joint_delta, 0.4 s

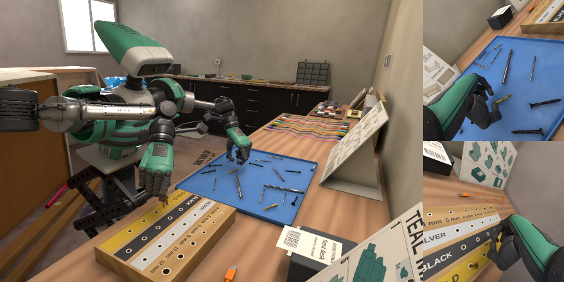R joints 140 63 -118 124 65 -104 107, 498 -315 87, -1 -14 -99, 57 -82 11, 0, tips 17 35 106, 19 52 108, 7 44 67, -10 42 60, -21 40 55. L joints 85 55 -66 125 59 -74 49, 510 96 35, -3 -6 -100, -94 35 0, 7, tips 18 -31 106, 18 -63 107, 7 -43 74, -10 -41 66, -22 -39 59. Torso joints 135. Base. Camera 862 -737 426, -46 83 -32, 87 49 4

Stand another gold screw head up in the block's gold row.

R496517499546494478523501t500503499i500498498m500500500r500500500l500500500 L473464472500441507531499t500500501i500500501m500500500r500500500l501500500 B500500500
